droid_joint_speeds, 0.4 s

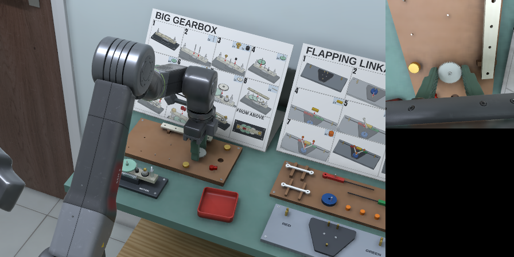R joints -3 50 70 0 60 93, 647 -39 30, 0 0 -100, 100 -1 0, 39. Torso joints 380. Base. Camera -545 -489 1195, 71 28 -65, 38 -92 2

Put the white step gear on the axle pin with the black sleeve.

[-0.10, -0.29, 0.18, 0.00, 0.12, -0.03, 0.73, 0.000, 0.000, 0.000, 0.000]
